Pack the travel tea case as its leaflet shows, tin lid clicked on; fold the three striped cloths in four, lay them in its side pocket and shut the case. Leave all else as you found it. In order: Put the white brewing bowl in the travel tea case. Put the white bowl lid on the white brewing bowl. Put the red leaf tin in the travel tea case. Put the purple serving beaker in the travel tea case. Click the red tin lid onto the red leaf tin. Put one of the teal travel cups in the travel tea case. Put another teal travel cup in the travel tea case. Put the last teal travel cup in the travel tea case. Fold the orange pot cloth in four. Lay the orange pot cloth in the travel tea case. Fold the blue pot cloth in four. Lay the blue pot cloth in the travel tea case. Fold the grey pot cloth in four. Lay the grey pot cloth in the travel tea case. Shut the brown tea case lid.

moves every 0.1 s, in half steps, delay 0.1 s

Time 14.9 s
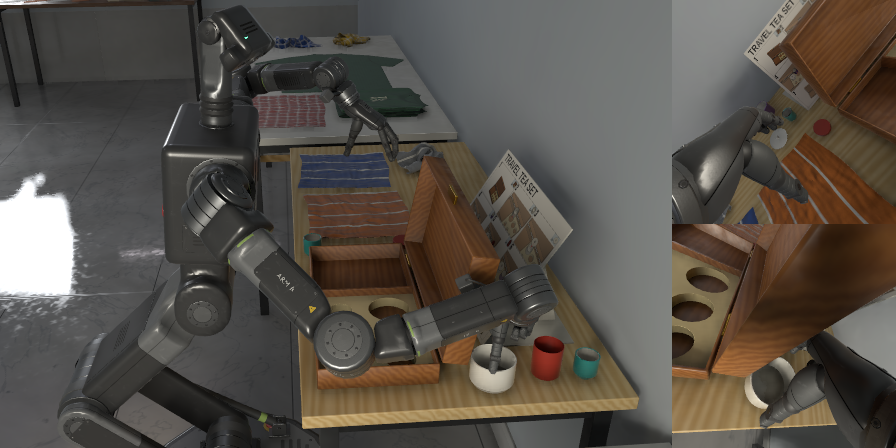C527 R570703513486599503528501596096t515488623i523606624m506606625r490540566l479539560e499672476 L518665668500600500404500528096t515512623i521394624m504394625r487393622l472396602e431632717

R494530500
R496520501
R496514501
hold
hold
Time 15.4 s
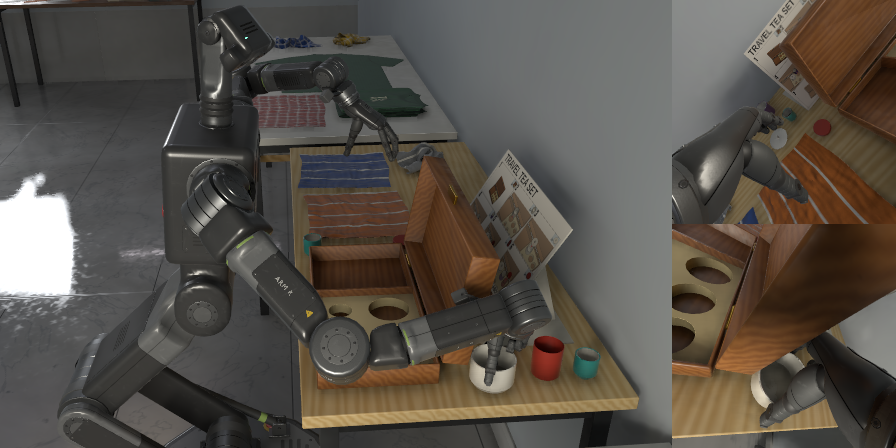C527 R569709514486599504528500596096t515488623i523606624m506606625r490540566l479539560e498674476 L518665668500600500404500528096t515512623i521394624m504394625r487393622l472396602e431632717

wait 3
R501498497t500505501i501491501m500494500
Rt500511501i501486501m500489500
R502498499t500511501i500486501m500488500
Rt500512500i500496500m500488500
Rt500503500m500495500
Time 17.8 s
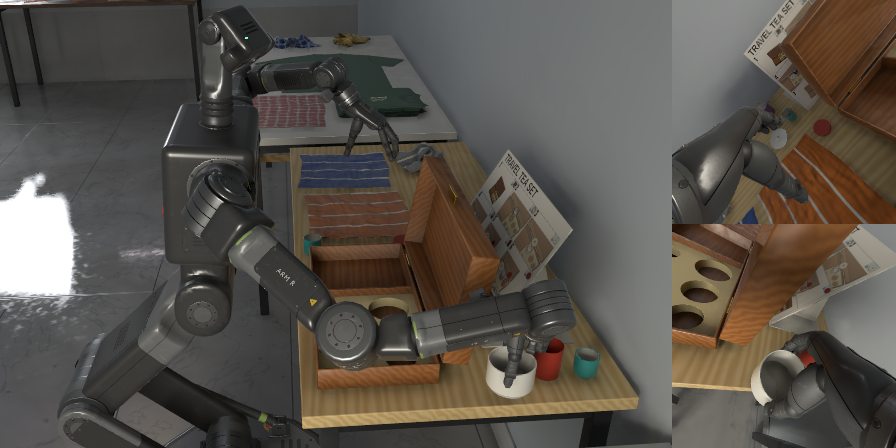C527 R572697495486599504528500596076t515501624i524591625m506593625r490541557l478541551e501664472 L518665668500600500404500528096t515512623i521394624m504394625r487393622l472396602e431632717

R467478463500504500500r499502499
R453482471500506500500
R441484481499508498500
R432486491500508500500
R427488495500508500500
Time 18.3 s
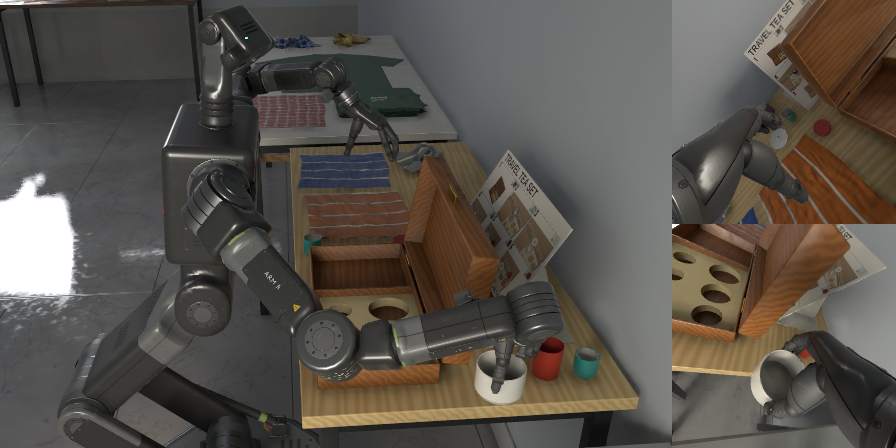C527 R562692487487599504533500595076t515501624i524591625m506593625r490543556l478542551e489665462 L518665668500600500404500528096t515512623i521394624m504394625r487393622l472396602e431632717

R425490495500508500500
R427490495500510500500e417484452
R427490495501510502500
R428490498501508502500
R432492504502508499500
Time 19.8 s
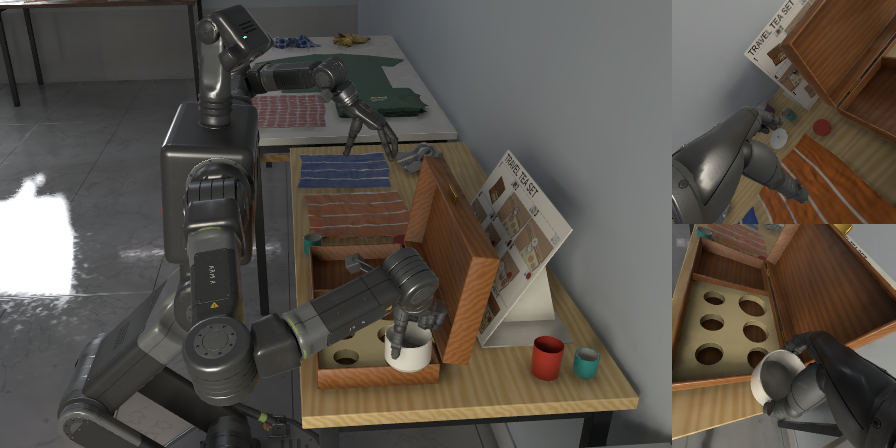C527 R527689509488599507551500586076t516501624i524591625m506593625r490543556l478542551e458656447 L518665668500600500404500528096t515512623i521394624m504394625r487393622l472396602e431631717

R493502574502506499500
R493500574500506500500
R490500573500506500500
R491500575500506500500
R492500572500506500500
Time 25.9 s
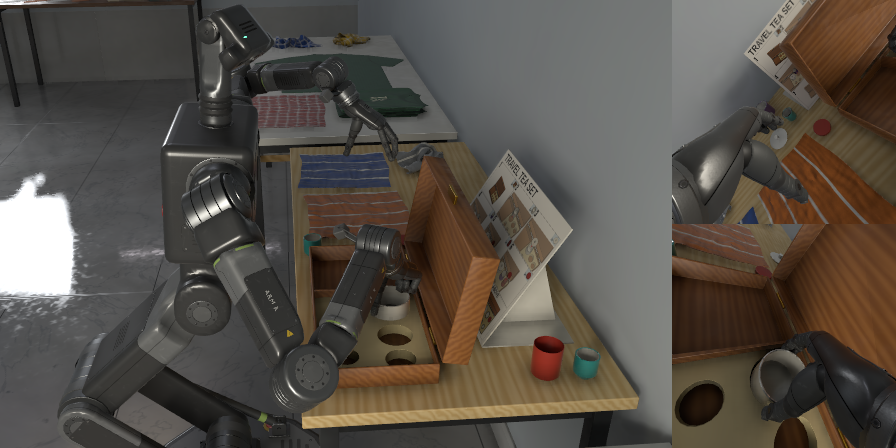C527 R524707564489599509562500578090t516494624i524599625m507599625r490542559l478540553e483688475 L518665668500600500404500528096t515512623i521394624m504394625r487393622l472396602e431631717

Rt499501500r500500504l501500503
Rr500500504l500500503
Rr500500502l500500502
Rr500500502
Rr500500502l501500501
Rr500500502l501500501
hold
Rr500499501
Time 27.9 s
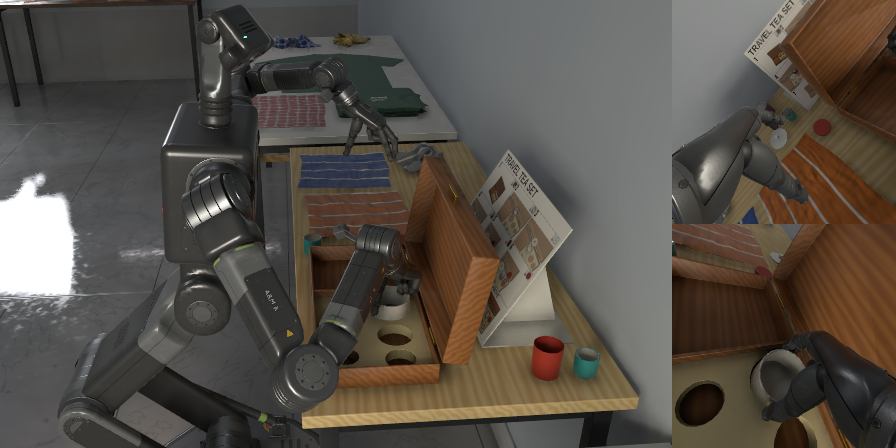C527 R525706564489599509562500578090t515495624i524599625m507599625r490540566l478539559e484687475 L518665668500600500404500528096t515512623i523394624m506394625r490460566l479461560e431631717

R496436487 L520512504500502500500
R495434472 L523514507
R494446451 L525516506
R492462431 L525516506
R490474417 L523514505502502499500
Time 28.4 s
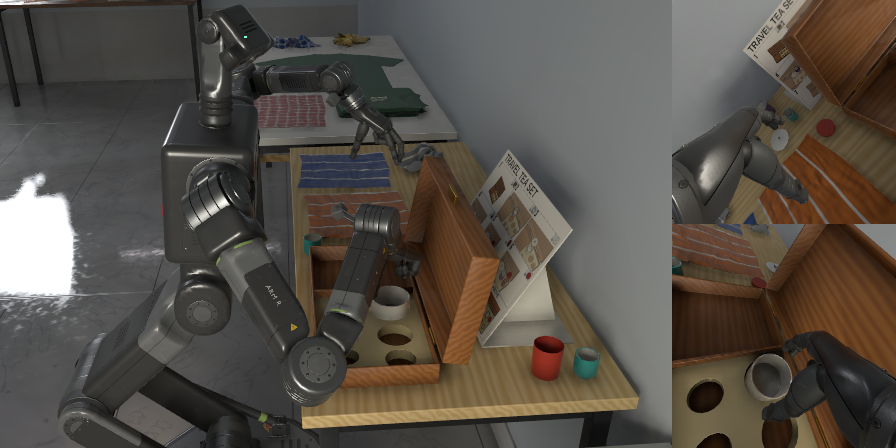C527 R523693558490599509562500578090t515495624i524599625m506599625r490540566l478539559e484679469 L523669670500600499404500529096t515512623i523394624m506394625r490460566l479461560e435632718

R490480413 L523514505
R490482411 L523516507
R491482410 L526516508
R496484411 L526516508500502500500
R500486411497498499500e429422450 L523516507
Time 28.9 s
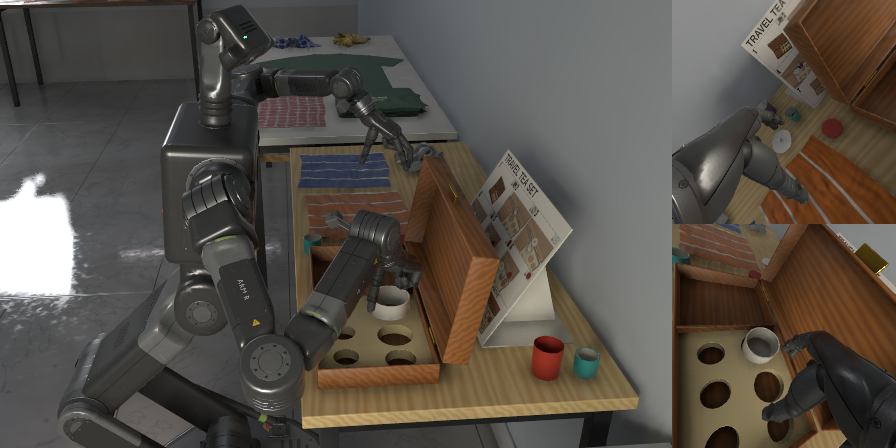C527 R521688536490599509562499578090t515495624i524599625m506599625r490540566l478539559e467663451 L530673672500600500405500530096t515512623i523394624m506394625r490460566l479461560e440633718

R505488412497494497500 L523516507
R509492413496490495500 L525514506
R515494413496488495500e454454482 L526516508500502500500
R518494414496488495500e466520501 L526516508
R517496412496490495500e472556509 L524518509
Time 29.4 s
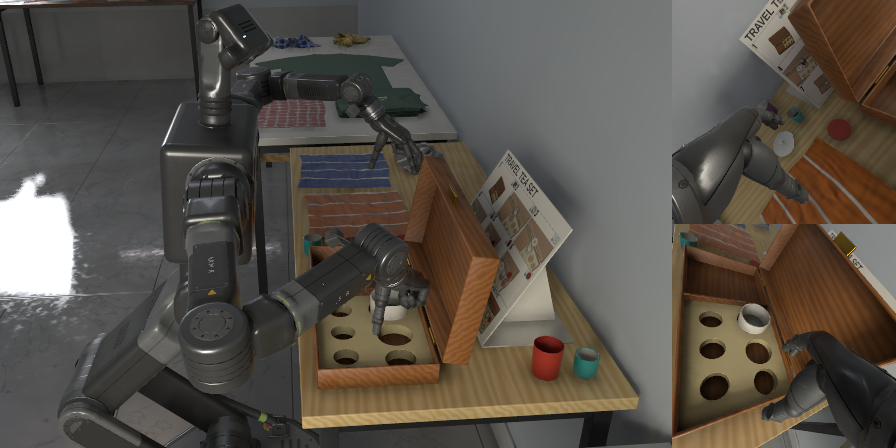C527 R523685514493600506557499582090t515495624i524599625m506599625r490540566l478539559e453651445 L535677674500600500405500532096t515512623i523394624m506394625r490460566l479461560e444635717

R515494411494490496500 L524514509
R515496411494490496500 L524516509500502500500
R516494415494488496500 L526514508
R519496416494488496500 L526516508
R526496426496488495500 L524518509
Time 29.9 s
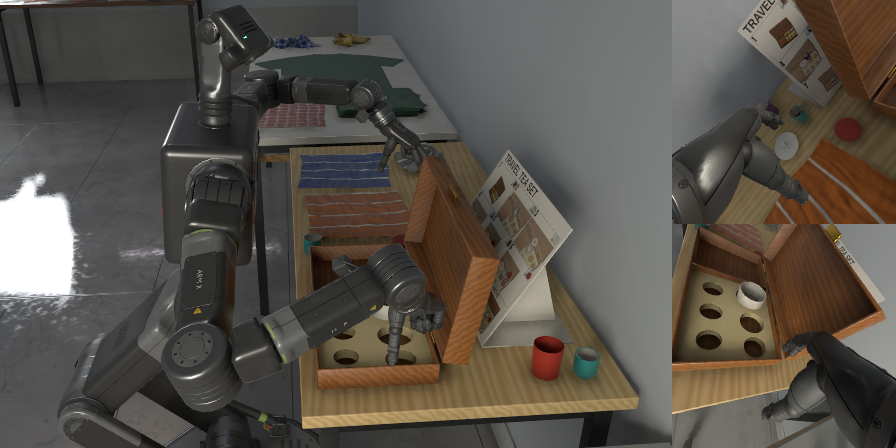C527 R527684492497600502549499587090t515495624i524599625m506599625r490540566l478539559e450658446 L542681676499600500406500533096t515512623i523394624m506394625r490460566l479461560e449637717

R540498443496490495500 L524518509501502497500
R547498463497490497500 L521514508
R548498480497492499500e542446493 L519510506
R546498491497492499500e542476501 L515510506
R546500498499494498500e552516512 L515510506
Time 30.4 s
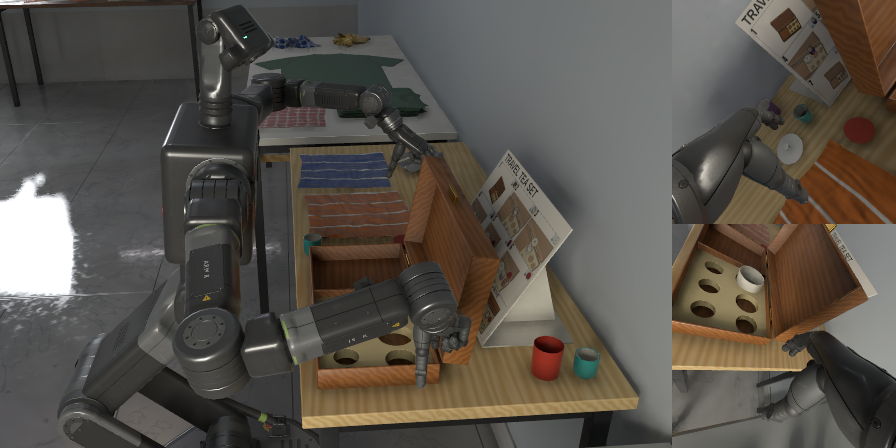C527 R537684481500600500541500591090t515495624i524599625m506599625r490540566l478539559e458649445 L547685678500600500406500534096t515512623i523394624m506394625r490460566l479461560e453638716

R558500502500492500500e575550528 L516510505500502500500
R574500507500490500500e594560543 L519512506
R590500510500488500500e608548553 L524516509
R592500510499488498500 L524518509
R589498509499486498500 L524516509500502500500
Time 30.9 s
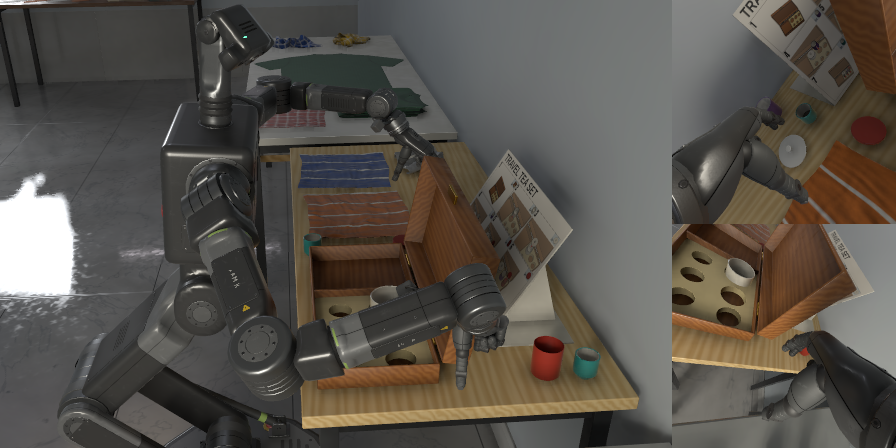C527 R555685482499600501533500594090t515495624i524599625m506599625r490540566l478539559e480660455 L552689679500600500406500535096t515512623i523394624m506394625r490460566l479461560e457640715

R587498509499486498500 L522514510
R587498509497488499500 L522514510
R587500509497488499500i500499500m500499500 L521516508t500499500i501501500m500501500
R580500518499488498500 L521516508500502500500
R570502527499490498500t500501500i500499500 L520516508i500503501
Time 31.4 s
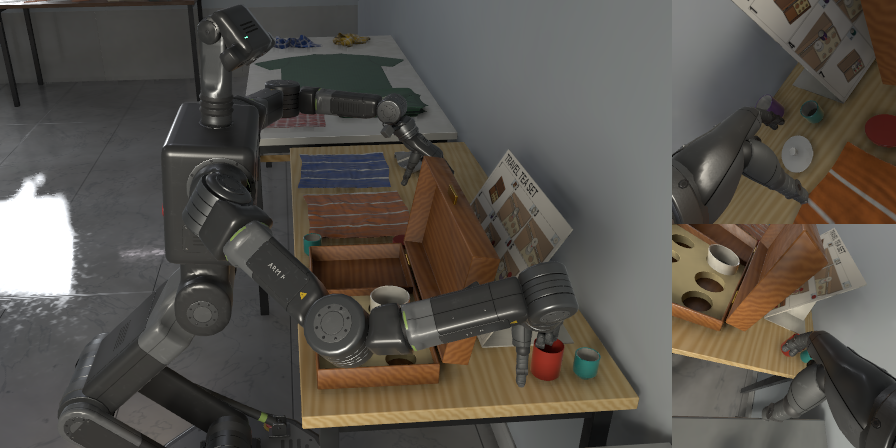C527 R577685484500600500522500598089t515495624i524599625m506599625r490540566l478539559e505654472 L558693681500600500407500536096t515512623i524395624m506394625r490460566l479461560e462643714

R559504544499494498500i500499500m500499500 L520516508t500494501i500508501m500505500
R547508558t500502500i500499500m500499500 L519518506t500491501i500509501m500506500
R535512573t500504501i500498500m500498500 L518520504t500486501i500512500m500511500
R528512577t500502500 L518520504t500487500i500511500m500512500e516506492
R523512577t500504500m500498500 L516518505t500488500i500511500m500512500e516504492
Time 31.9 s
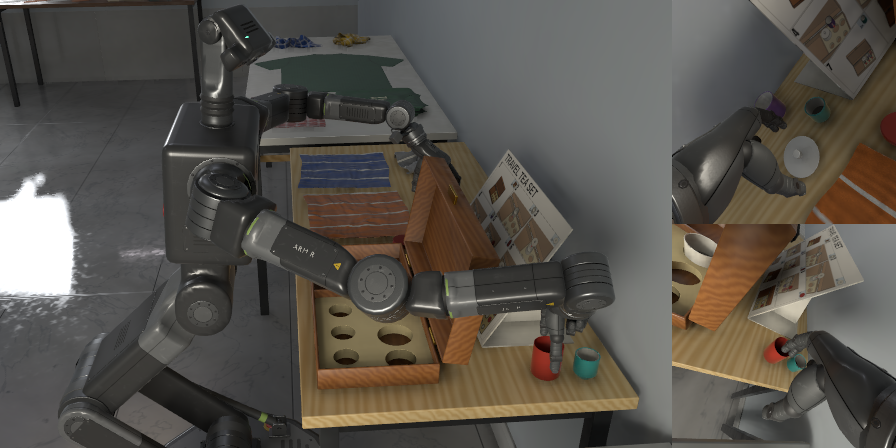C527 R590687498500600500518500598084t515498625i523596625m506597625r490540566l478539559e515650486 L563699683500600500407500536079t515500624i524408625m506403625r490460566l479461560e467645712

R521510569t500499500 L516514505t500487500i500512500m500512500e516504492
R516508554t500499500i500499500m500498500 L512512504t500493500i500511500m500512500
R511506541t500499500 L509508501t500495500i500505500m500511500
R505502522 L504502499t500497500i500503500m500505500
Lt500497500m500503500
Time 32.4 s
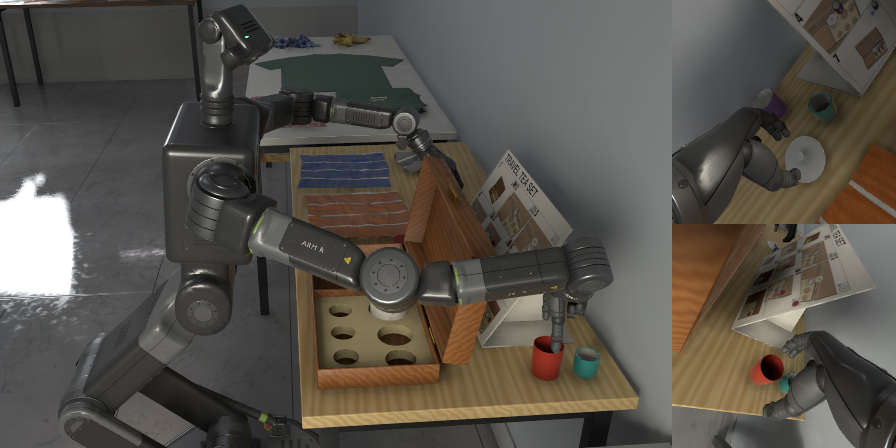C527 R595690513500600500518500598082t515498624i523595625m506595625r490540566l478539559e519651493 L567702684500600500407500536049t515486624i524423626m506422625r490460566l479461560e470646710

Lt500501500
R497498499 Lt500491499i500506499m500506499r500500499l500500498
Lt500498500i500501500m501501500r500500501l500500499
Li500499500r500500501
Lr500500501l500500501
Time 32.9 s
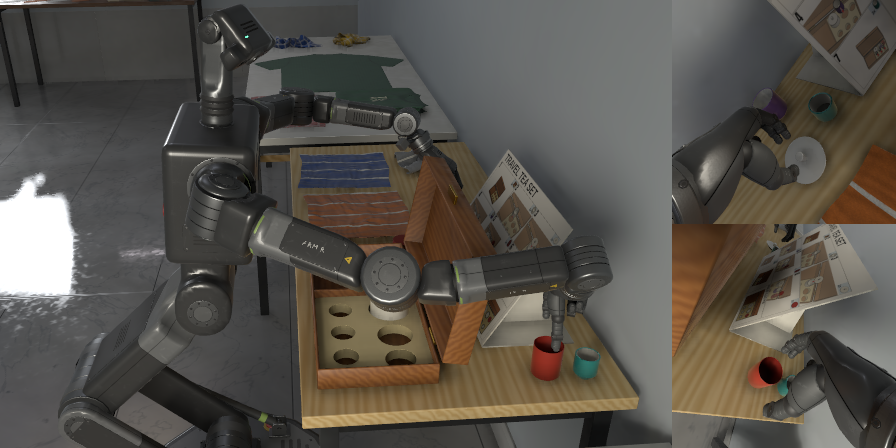C527 R595690513500600500518500598081t515498624i523595625m506595625r490540566l478539559e519651493 L567702684500600500407500536040t515481624i524426625m506426625r490460566l479461559e470646710

R497496499 L496496499m500499500
R496496499 L494494500
hold
hold
hold
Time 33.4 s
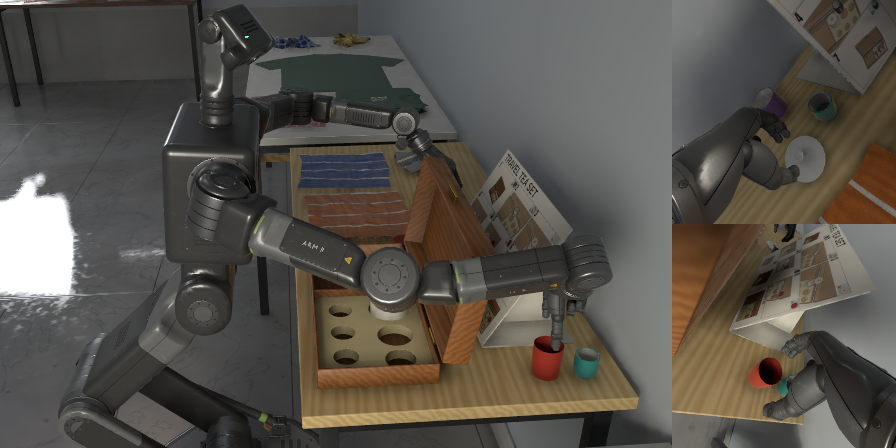C527 R595690513500600500518500598081t515498624i523595625m506595625r490540566l478539559e518652492 L567702684500600500407500536043t515482624i524424625m507424625r490460566l478461560e469646711

R499502503 L499502498
R499508509 L499506498
R501516515 L499512498
R501520516 L498516501
R501522516 L498520501
R501524516 L500520500t500498500i500502500m500502500
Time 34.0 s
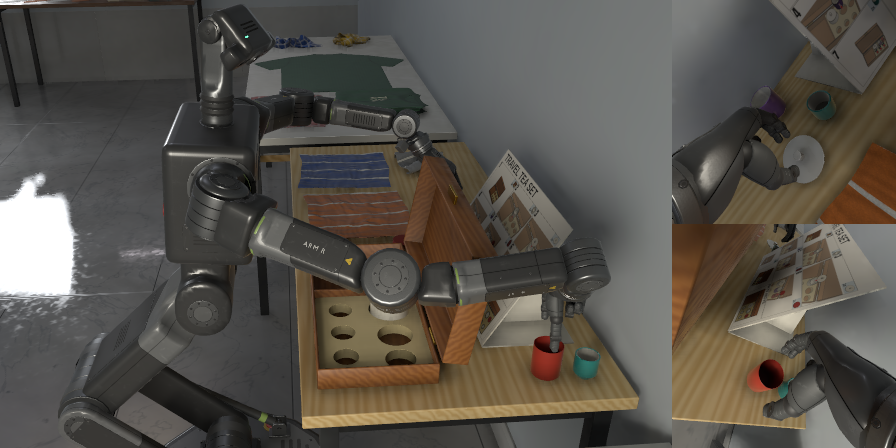C527 R595693516500600500518500598081t515498624i523595625m506595625r490540566l478539559e519654494 L567705685500600500407500536043t515482624i524424625m507424625r490460566l478461560e469647710

R501526515t500505500i500497500m500497500r500500499 L499520498t500494500i500503500r500500499l501500499
R499528509t500502500i500498500m500498500r501500500 L499518498t500498500i500502500r500500499l501500500
R497528505t500506500i500497500m500497500r500500499 L497518499t500494499i500503499m500503499
R498528501t500513501i500493501m500493500r500500497l501501498 L499518498t501485497i499508499m500508498r500500497l500499498
R497526499t500503500i500498500m500498500r499500500l501500500 L497518499t500501500i500500501m500501500r500500501l500500501
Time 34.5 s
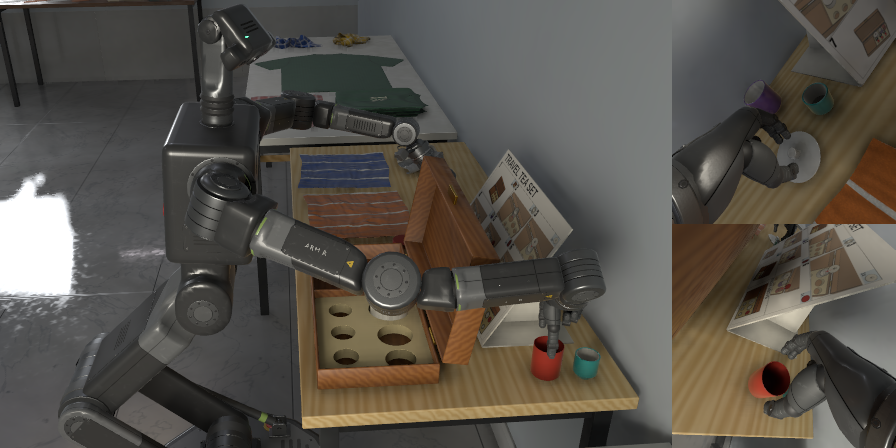C527 R596701519500600500518500598074t515503625i523592625m506592625r490540566l478539559e519656496 L567711685500600500407500536034t515477624i524428625m506427625r490460566l479461559e470649710

R497524499t500498500r500500501 L497514499t501493499i500504500m500504500r500500499l500500499
R498518501t500493499l500500501 L497510499t499506501i501499500m500499501r500500502l500500501
R498510501 L499506498m500500501
R497504499t500498500 Lt499505501l500500501
hold
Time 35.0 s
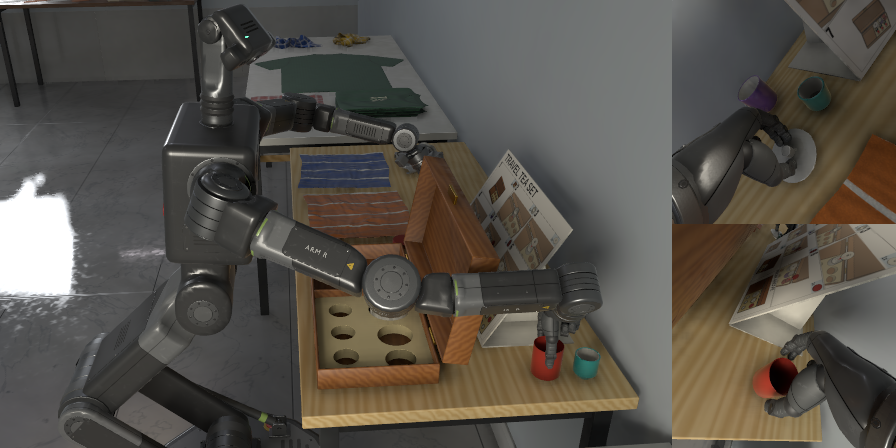C527 R596706519500600500518500598073t515503624i523591625m506590625r490540566l479539559e519658497 L567714685500600500407500536030t515475624i524430625m507430625r490460566l479461559e470650709

hold
hold
Rt500502500i500497500m500497500 Lt500497500i500502500m500503500
Rt500507500i500492500m500492500 Lt500495500i500504500m500505500
Rt500511500i500488500m500488500 Lt500495500m500505500
Rt500511500i500489500m500489500 Lt500496500i500504500m500505500
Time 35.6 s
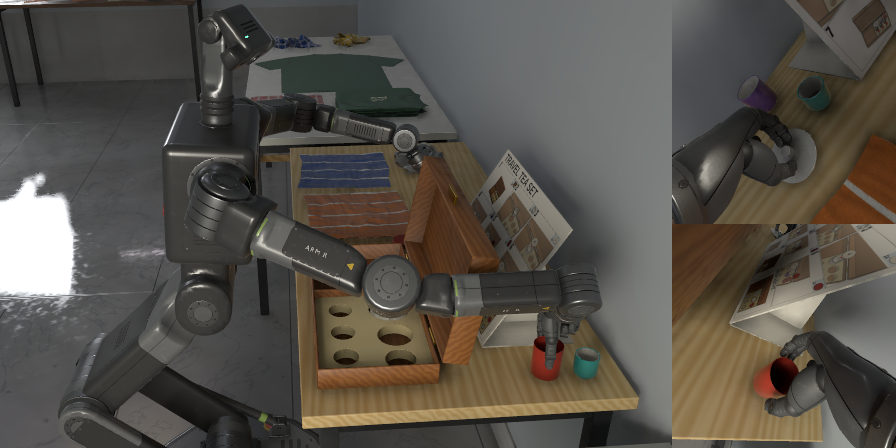C527 R596706519500600500518500598060t515508625i523583625m506583625r490540566l479539559e519658497 L567714684500600500407500536024t515472624i524433625m507434625r490460566l479461560e470650709

Rt500509500i500495500m500495500 Lt500496500i500504500m500505500
Rt500498500i501500500m500499500 Lt500496500i500504500m500505500
Rt500505499i500498499m500497499r500500499l500500499 Lt500496500i500504500m500505500
Rt501511498i500494499m500494498r500500497l500500497 Lt500496500i500504500m500505500
Rt501517498i499492499m500492498l501500497 Lt500501500i500504500m500505500
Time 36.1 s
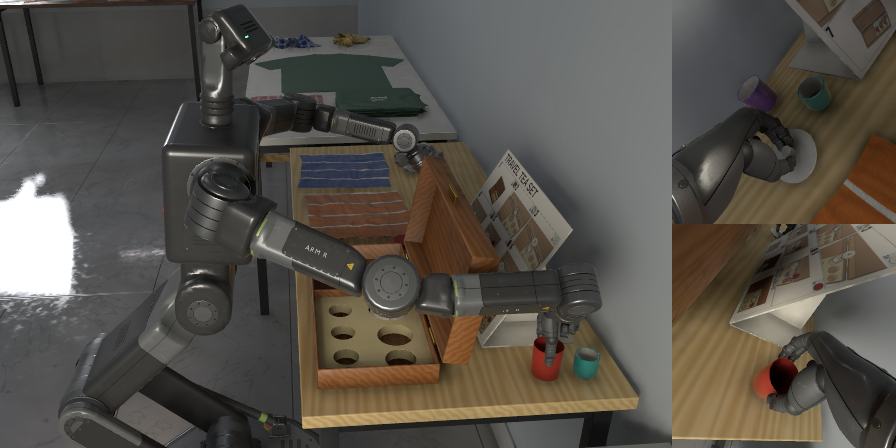C527 R596706519500600500518500598050t515513624i524578625m506579625r490540565l478539558e519658497 L567714685500600500407500536013t515468625i524439625m507441626r490460566l479461560e470650709

Rr500500497 Lt500501500i500504500m500501500
Rt500517498i499491499m500490498r500500497l501501498 Li500504500
Rm500489498l501501498 Lt500491498i499501500m500503499r500500499l500500499
Ri499491499r500500497l500500498 Lt501485496i498503499m499506498r500500497l500500497
Rr500500497l500500498 Li499503498m499506497l501500497
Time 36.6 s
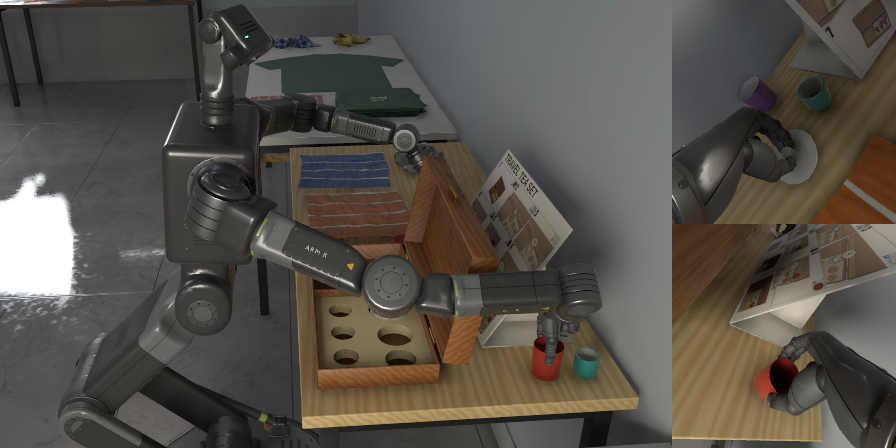C527 R596706519500600500518500598049t515514624i524576625m506578625r490540560l479540555e519658497 L567714684500600500407500536010t515468624i524442625m507443626r490460565l478461559e470650709

Li499504498r500500497
Rt501518497m500491498r500501498l500501498 Li499505498m500507497r500500497l501499498
Ll501499498
Lr500500497l500500498
Rr499501499l500501499 Lr500500497l500500498
hold
Lt500488496r500499497l500499498
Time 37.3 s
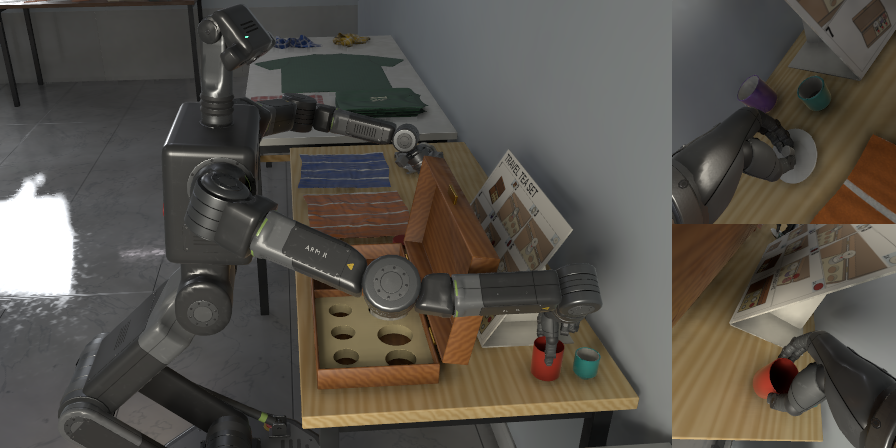C527 R596706519500600500518500598049t515514624i524576625m507578625r490541557l478542552e519658497 L567714684500600500407500536009t516467624i523442625m506443625r490460559l479460554e470650709

Rr500501499
hold
Lr500499499l500499499
R497492499 L497490499
R497484499 L497476499
R497470497 L497454499t499488497r499499499l500500499
R496460495 L495434497
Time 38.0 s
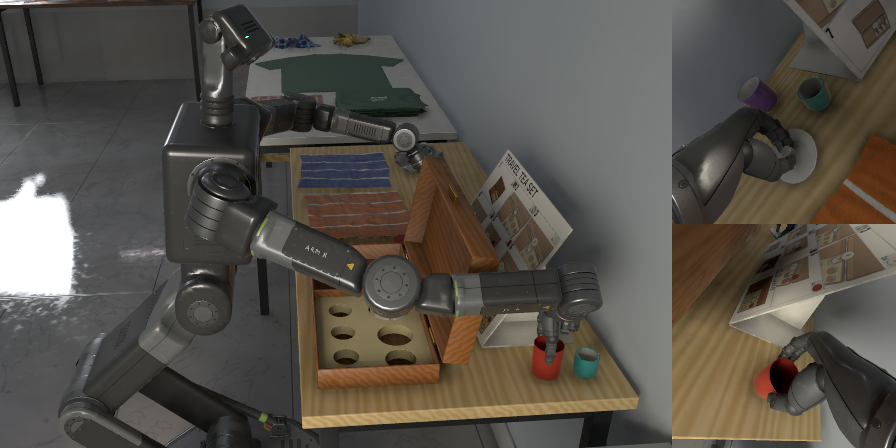C527 R596704519500600500518500598049t515514624i524576625m507578625r490542556l478542551e519657497 L567712684500600500407500536009t515467624i523442625m506443625r490459557l478458552e470649710

R497454492 L485428494t499487496r499499499
R498458486 L472438490t500485495i499506498m499508497
R495466478 L453456486t500483494i499507497m499509496r500499500
R494474470 L439468480
R494480462 L427478478
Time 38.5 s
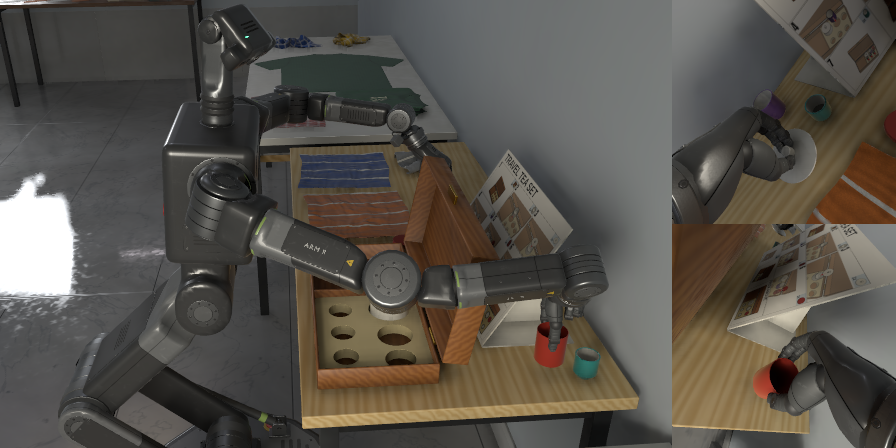C527 R596695516500600500518500598049t515514624i524576625m507578625r490542556l478542551e519653494 L560698683500600500407500536009t515466624i523442625m506443626r490457556l478458551e462644714

R494486458 L423482477i499507498
R493490454 L423482477
R493490452 L423482477
R493490452 L423482477
R493488454 L425482478
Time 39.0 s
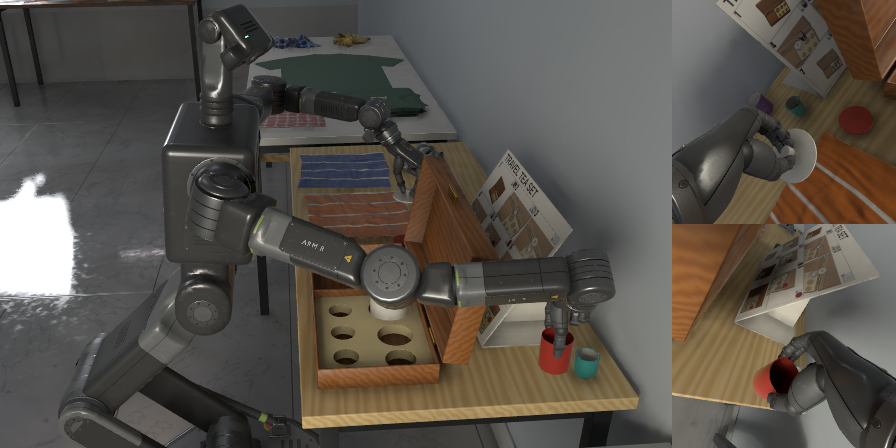C527 R595692505500600500518500598049t515514624i524576625m507578625r490542556l478542551e519649492 L542694677500600500407500536008t514466624i524442625m506443626r490457556l478458551e446638717

R493488454 L425482476
R493490454 L425482476
R492490456e518438523 L430484473
R487490460e513454513 L439484468
R483490468e489504474 L450488457498502501500e474494498
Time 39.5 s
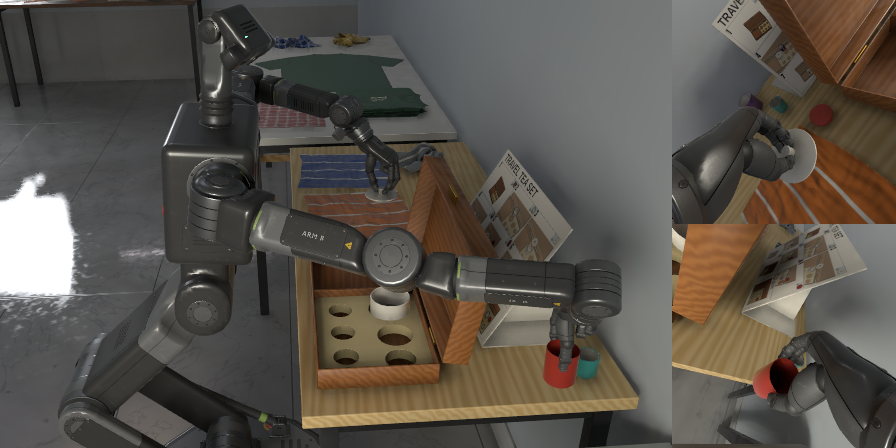C527 R593690494500600500518500598049t515514624i524576625m507578625r490542556l478542551e521638494 L524690671500600500407500536008t514466624i524442625m506443626r490457556l478458551e432631718

R479494467e474546446 L460490450500506500500
R472496473499502503500e465554440 L474492439500510500500
R471492476500506500500 L486494431501510502500
R466492480500508500500 L494496424501512502500
R463494485502510499500 L500496422500512500500
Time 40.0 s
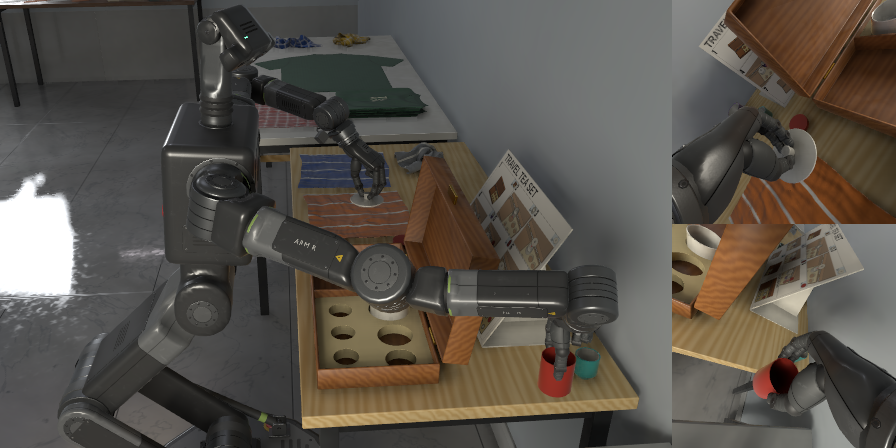C527 R588688487500600499521501598049t515514624i524576625m507578625r490542556l478542551e512650480 L517689657500600500409500542008t514466624i524442625m506443626r490457556l478458551e436634718

R459494490502510499500 L500498422498512501500
R454496494500510500500 L501498420498510501500
R453494497500510500500 L501498420500510500500
R453494499500510500500 L501496420499512498500
R453494497501510502500t500518498r500501499 L502496422499512498500
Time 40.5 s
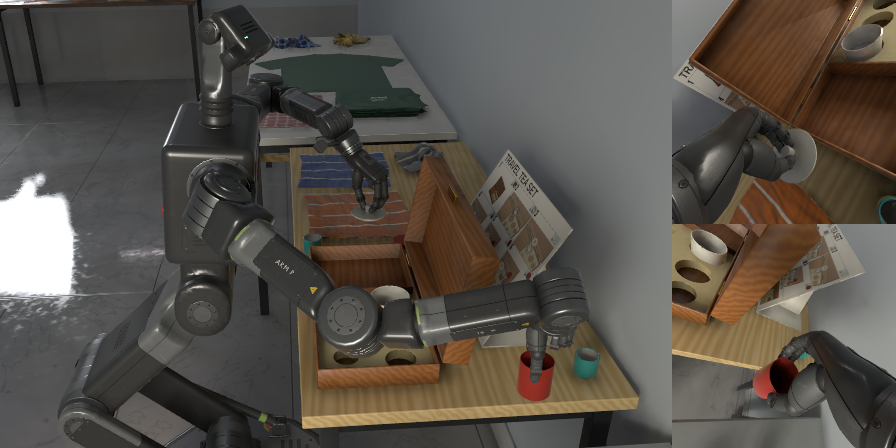C527 R577688485500600499529500596049t515514624i524576625m507578625r490542556l478542551e499659468 L517689637500600500414500550008t514466624i524442625m506443626r490457556l478458551e456641716

R449496498501510502500 L502498422500512500500
R451496499502508499500 L500498422500510500500
R451494499502508499500 L499498420500510500500
R451494499500510500500e446498463 L501496420499512498500
R451494497500510500500 L502498422499512498500e584516447
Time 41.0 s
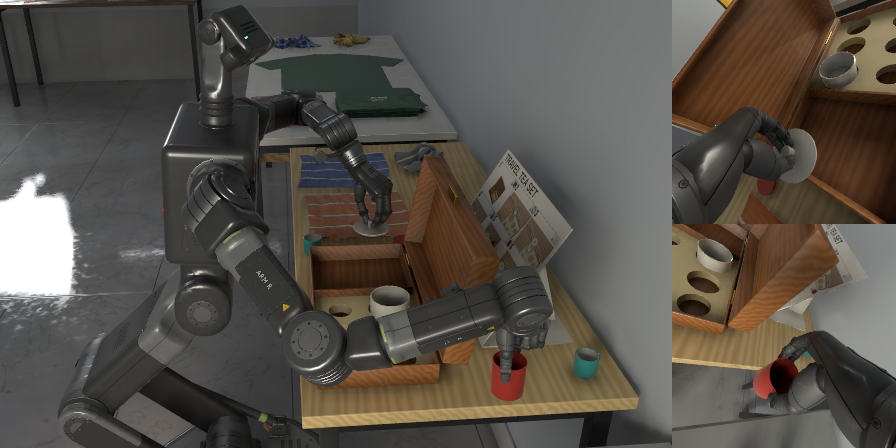C527 R565687484500600500537500593049t515513625i524576625m507578625r490543556l478542551e486662459 L518689617500600500419500559008t514466624i524442625m506443626r490457556l478458551e478648706

R451496499500510500500 L502498423500510500500
R451494499501510502500e448502475 L500498424500510500500
R451494499501510502500 L502496422500512500500
R451494499500510500500 L502498422500512500500
R451494499500510500500 L502498422498512501500
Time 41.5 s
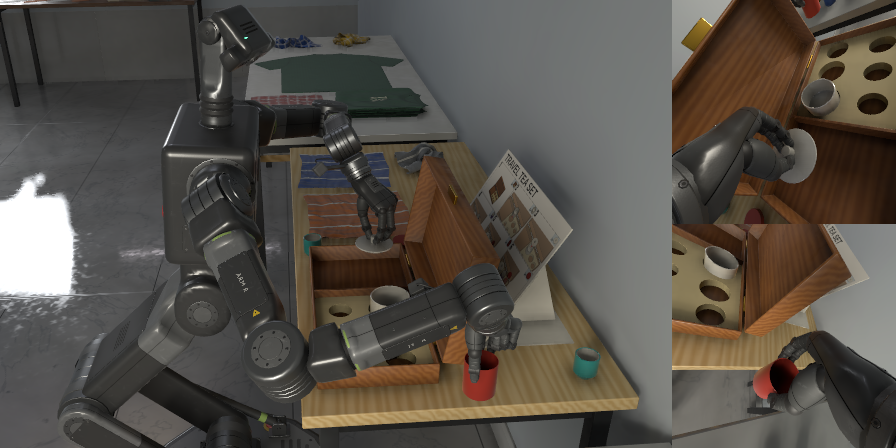C527 R554686483500600500545500589049t515513625i524576625m507578625r490543556l478542551e472660451 L519689597500600500425500566008t514466624i524442625m506443626r490457556l478458551e497652690

R449494500500510500500 L500498424497510499500
R451494499500508500500 L505498425499508498500
R449494500500510500500 L508502424499508498500
R452494501503510501500e441462481 L514504426e541502426
R453494503501508502500e449500494 L518508427e535502427
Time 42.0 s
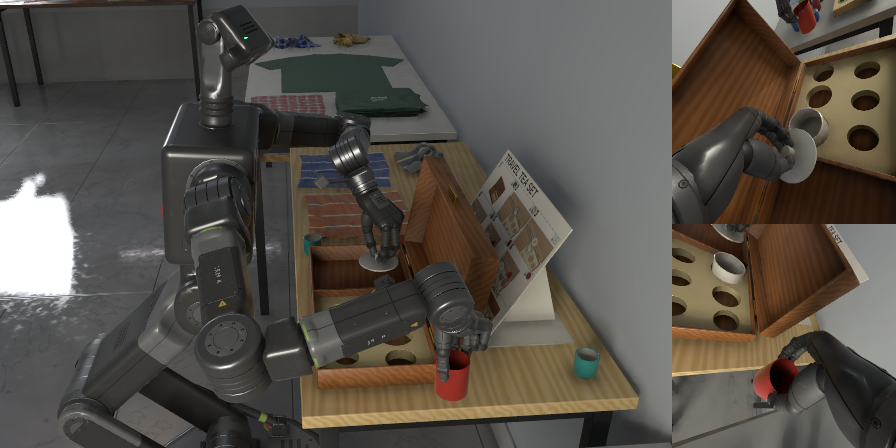C527 R542685483500600499553500585049t515513625i524576625m507578625r490543556l478542551e456650445 L520689577500600500431500572008t514466624i524442625m506443626r490457556l478458551e509654671

R454496500500508500500e457536504 L519512437
R458496499500508500500 L516520453
R466496499500508500500 L510524473
R475496500 L503524491
R484496501 L497520499
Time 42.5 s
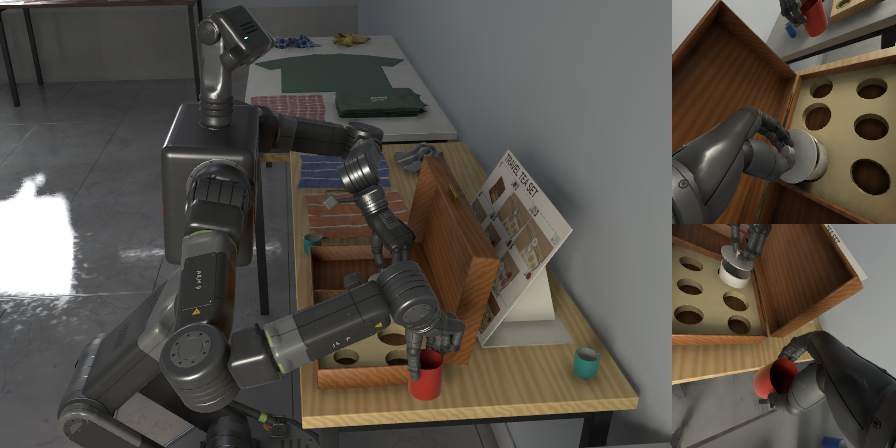C527 R532685482500600500558500581049t515513625i524576625m507578625r490543556l478542551e448659446 L524694564500600500431500572008t514466624i524442625m506443626r490457556l478458551e513657661

R492496503500502500500 L499510503
hold
hold
R498498501
hold
Lt501484495i498508497m500510495
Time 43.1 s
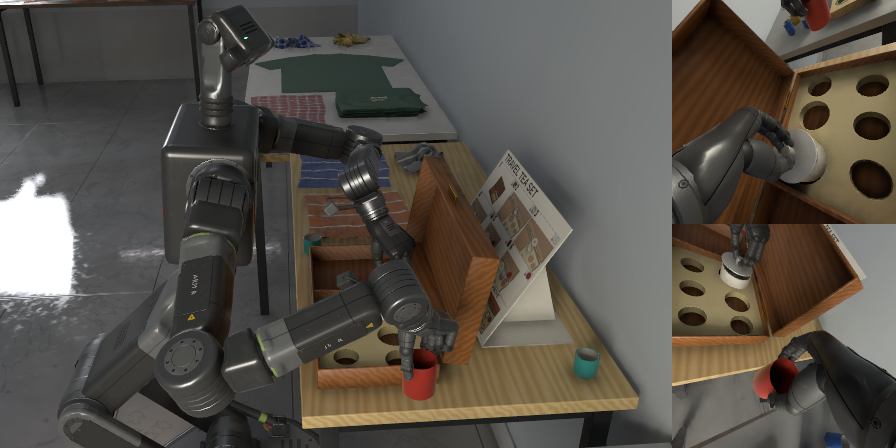C527 R530685482500600500559500581049t515513625i524576625m507578625r490543556l478542551e447661447 L524696564500600500431500572008t514466624i524442625m506443626r490457556l478458551e512658661

hold
R499498504 L499498503
hold
L499498504
R501496502
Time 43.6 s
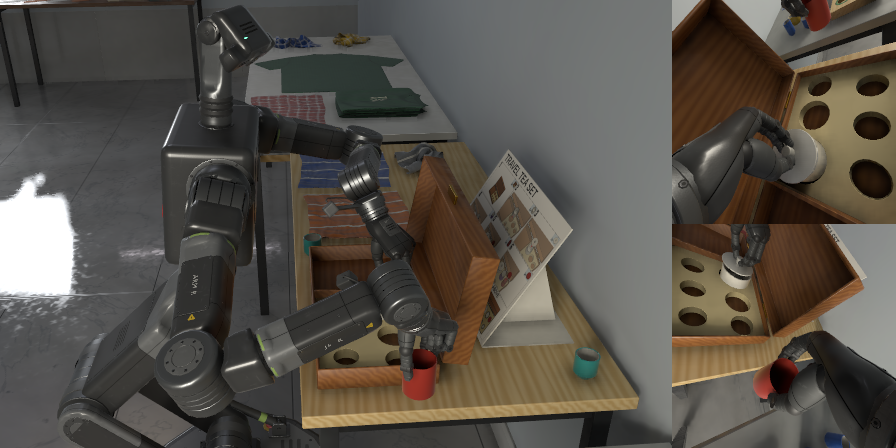C527 R530685483500600500559500581049t515513625i524576625m507578625r490543556l478542551e447660447 L524696565500600500431500572009t514467624i523443625m506443625r490457556l478458551e512658662

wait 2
R499498503
L500500500
hold
L502502499
L502502499
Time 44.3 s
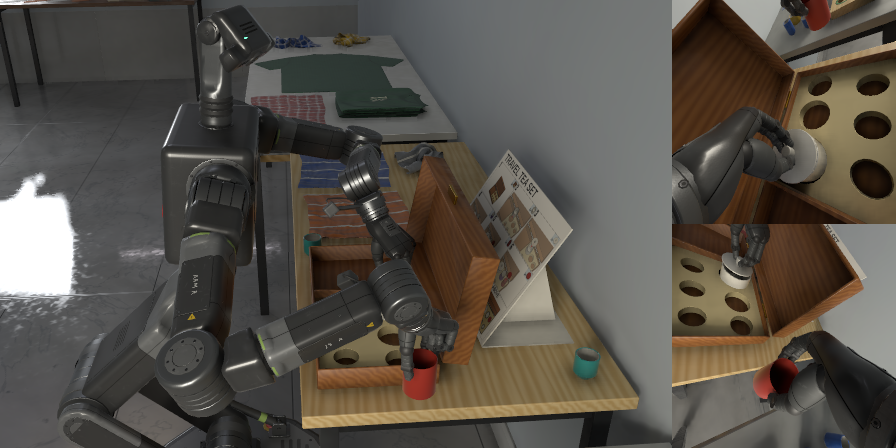C527 R531685483500600500559500581049t515513625i524576625m507578625r490543556l478542551e447660447 L524697564500600500431500572009t514467624i523443625m506443625r490457556l478458551e512658662

L500504500
L498504501
Rt502518497i500492499m499490498 L499504503
L499504503
L499504503
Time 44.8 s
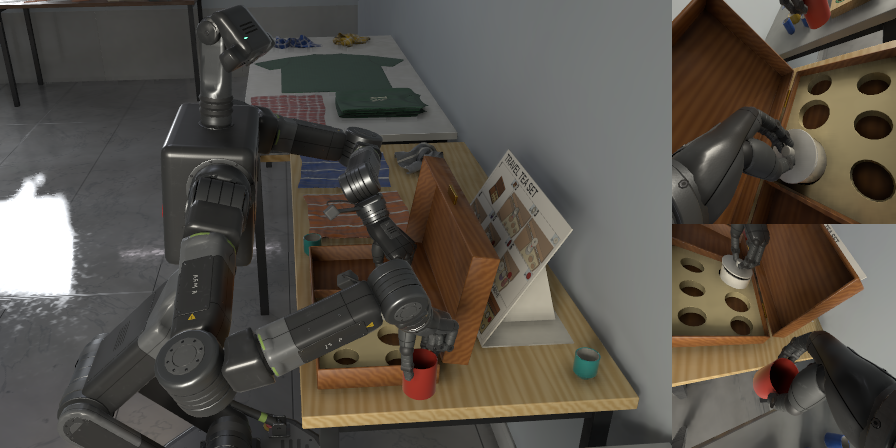C527 R531685483500600500559500581048t515514624i524576625m506578625r490543556l478542551e447660447 L525698564500600500431500572009t514467624i523443625m506443625r490457556l478458551e512659662

hold
L499502503
L499504503
L499504503
L499504503
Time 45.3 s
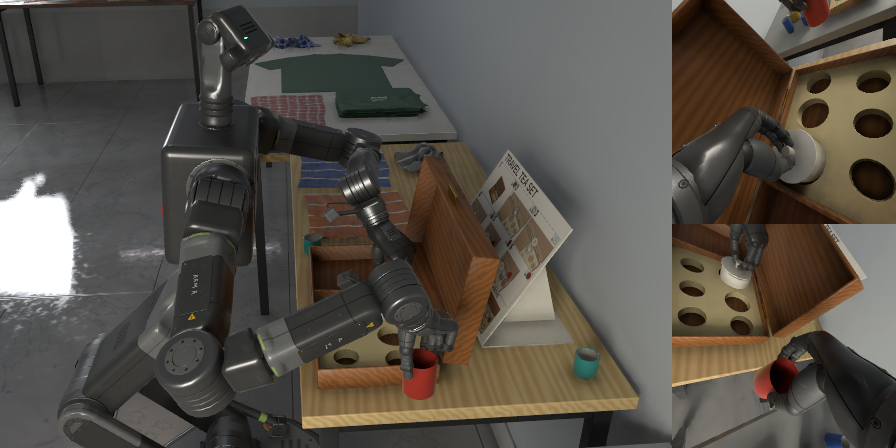C527 R531685483500600500559500581048t516514624i525576625m506578625r490543556l478542551e447660447 L525700564500600500431500572009t514467624i523443625m506443625r490457556l478458551e511660662

hold
L498502501
L500502500
Rt500518498
L499498503
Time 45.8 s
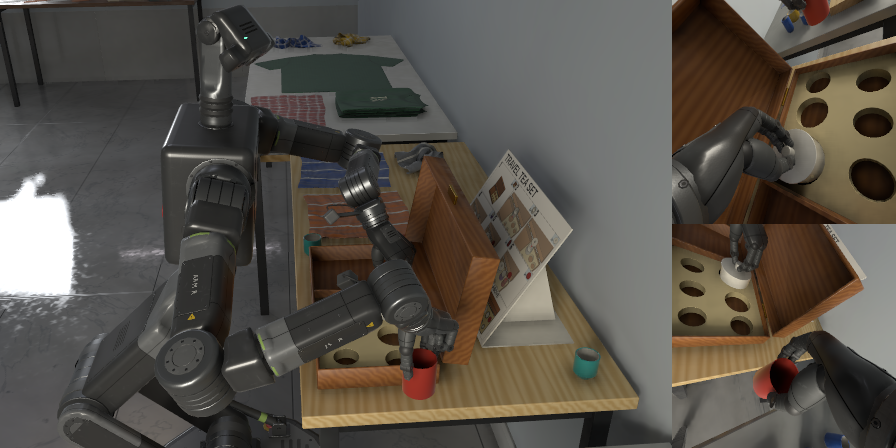C527 R530685483500600500559500581048t516514624i525576625m506578625r490543556l478542551e447660447 L525700564501600500431501572009t514467624i523443625m506443625r490457556l478458551e511660661

hold
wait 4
Lt500492498i499504499m500505498
Lt500499500i500501500m500501500
Lt500501500i500499500m500499500
Lt500501500i500498500m500498500
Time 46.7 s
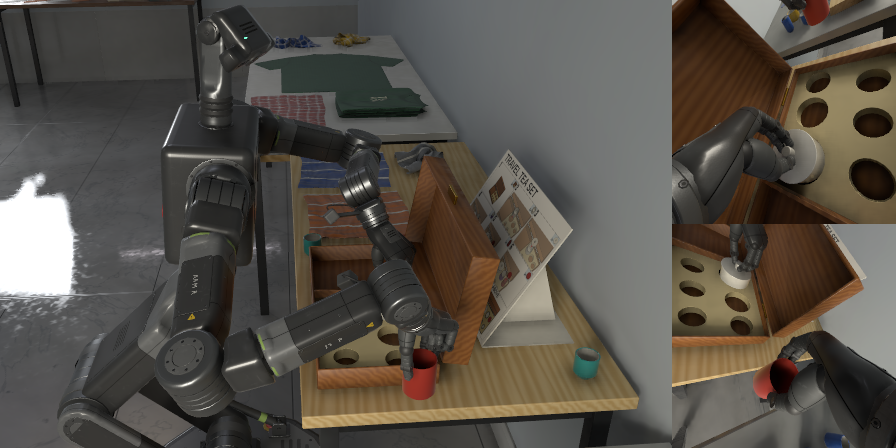C527 R530685483500600500559500581048t515514625i525576625m506578625r490543556l478542551e447660447 L525700564500600500431500572013t514469625i523441625m506441626r490457556l478458551e511660662

Lt500502500i500497500m500498500
Lt500502500i500497500m500497500
Lt500506500i500494500m500491500r500502503l500501503
Lm500491499r500503504
Lt501503499i500496500m500495499r500502506l501502506
Rt499518497 Lt501500500m500499500
Li500499500l500500503
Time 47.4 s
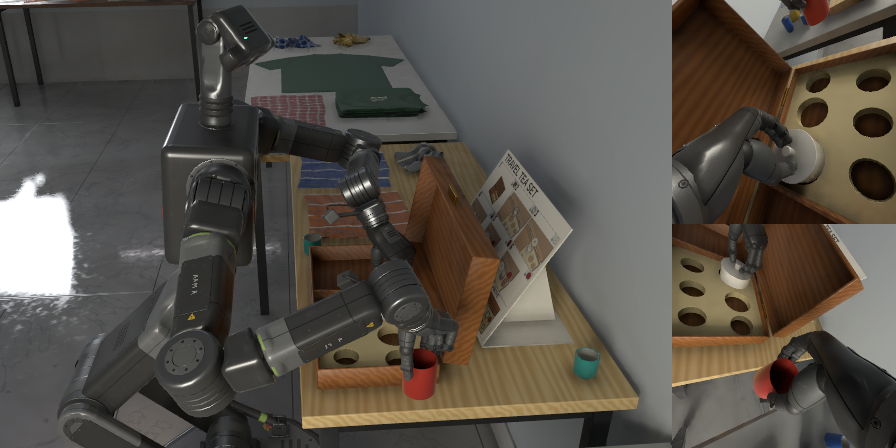C527 R530685483500600500559500581048t515514625i525576625m506578625r490543556l478542551e447660447 L525700564500600500431500572026t515474624i523434625m506433625r490460561l478460555e511660662

Lt500499500r500500502l500500502
Lr500500502
Lr500500502l501500502
Lr500500502
L499496503t500502500i500498500m500499500l501500501
L499480503r500500501
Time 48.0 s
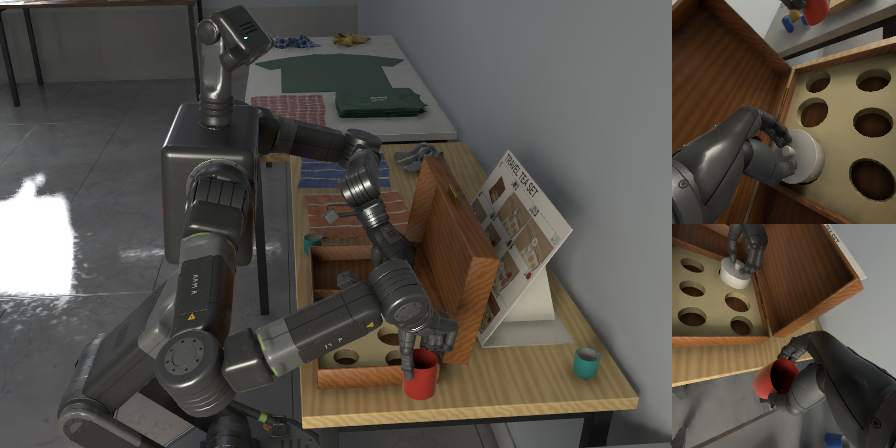C527 R530685483500600500559500581048t514514624i525576625m506578625r490543556l478542551e447660447 L525700564500600500431500572025t515473624i523433625m506433625r490460565l479461559e511660662

L499460504t500503500i500497500m500497500
Rt502518498i498492499m501490498 L496444514
L493438530
L487452555
L481468578
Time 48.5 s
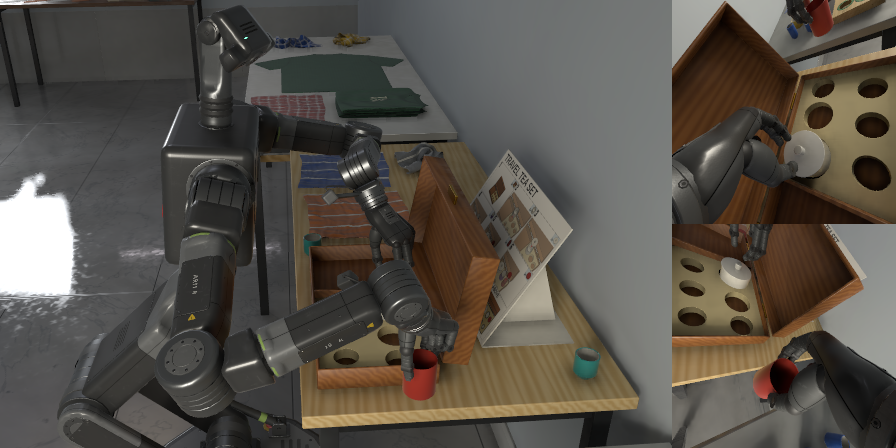C527 R531685483500600500559500581048t515513625i524576625m507578625r490543556l478542551e447660447 L523689570501600500431501572031t515476624i523430625m507430625r490460566l479461559e511654666

L479480591501500502500
L481484595t500502500i500498500m500498500e454480589
Rt501517498m500491498 L484488594501496502500e447478587
L487488595500492500500t500502500i500498500m500498500
L491490595500488500500t500505500i500495500m500496500
